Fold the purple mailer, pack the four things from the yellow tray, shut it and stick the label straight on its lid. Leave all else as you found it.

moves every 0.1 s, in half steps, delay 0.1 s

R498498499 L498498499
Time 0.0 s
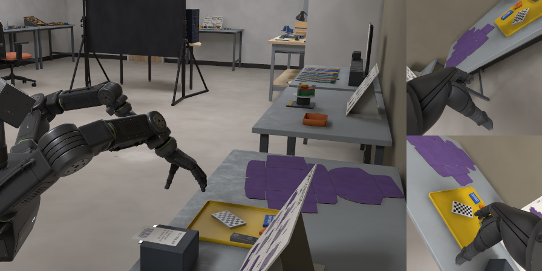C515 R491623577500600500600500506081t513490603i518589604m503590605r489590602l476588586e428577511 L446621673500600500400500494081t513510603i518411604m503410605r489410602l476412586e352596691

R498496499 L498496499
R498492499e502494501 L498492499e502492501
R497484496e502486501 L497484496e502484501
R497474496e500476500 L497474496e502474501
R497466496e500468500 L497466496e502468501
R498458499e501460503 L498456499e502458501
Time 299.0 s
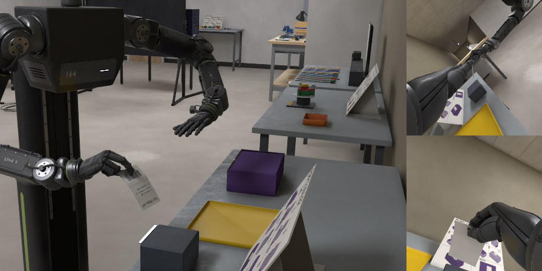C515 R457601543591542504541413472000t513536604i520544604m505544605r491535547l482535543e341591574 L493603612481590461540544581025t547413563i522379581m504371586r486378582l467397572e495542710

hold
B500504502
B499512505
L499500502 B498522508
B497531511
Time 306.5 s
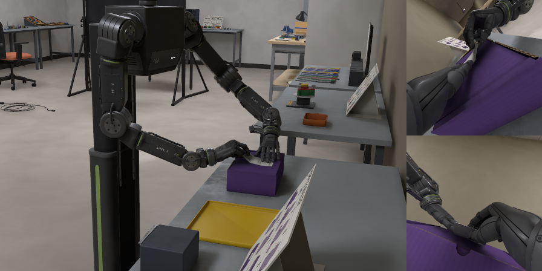C515 R542629674586541529547413483001t511532605i519546605m505546605r492536547l482535543e428599662 L562644689497597475515526596027t547413563i522378579m504368582r485376579l467397572e527577774

Rt501495499r500499503l500499504 Lt500500499i501506507m499508509
Rt502496499r500498506 Lm499508510r500507508
Rr500499503l500499502 Lt500500499i501506507m499509510
Rl500500501 Lt499499500i501506506m499510511
Rt502500500r500500502l500500501 Lm499511511r500508508
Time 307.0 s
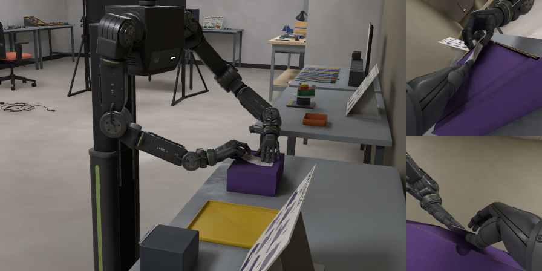C515 R542629673586541529547413483011t512526604i519550605m505550605r492534552l482534547e428599662 L562644689497597474515526595027t548413562i522379580m504369583r485377581l467397572e527577774

Li501506506
Rl500500501 Lt499500500m499510510
R490500501t502501501r500500502l500500501 Lm499511510
R477500505t502502501l500500501 Lm499511511
R456496510
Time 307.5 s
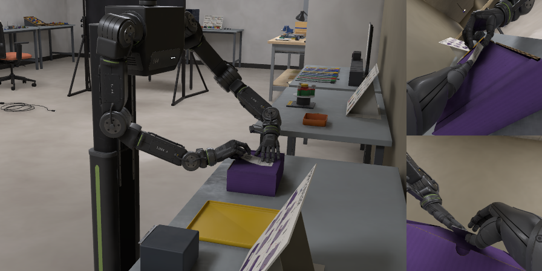C515 R541629673586541529547413483012t512526604i519550605m505551605r492534554l481534548e428599662 L562643689497596474515526595025t546412562i522380581m504370584r485378582l467397572e527577774

R431490512t502502500r500500501l501500501
R417480505t499501500l501499501 Lr499507506
R414464491l501500501 Li500505505m499512511
R415452476l500499501
R417442468 Lr500507507
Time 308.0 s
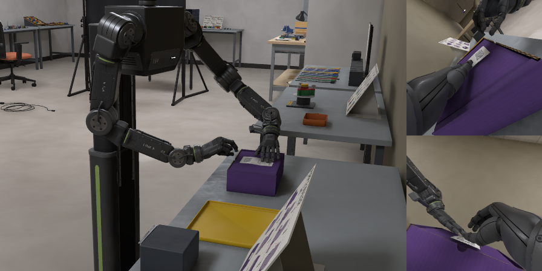C515 R528626675586542529547414483010t513528605i519550605m505551605r492534555l482533550e414597663 L562643689497596474515526595025t546413562i523380582m503370585r485379582l467397572e527577774

R433450472 Lm499512512r500507507
R460468482
Lr500507508
Lm500512512
Lr501506507
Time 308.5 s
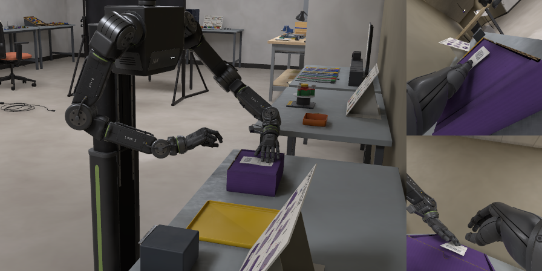C515 R516617670586541529547413483010t513528605i519550605m505551605r492534556l482532550e400592659 L561643689497596474515526595025t546413562i522380582m503371585r485379582l467397572e527577774

Li501504504r500506506
Lm500512511r500505505
Lm500513512r500506506
R503500499 Lr500505505
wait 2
R503502499
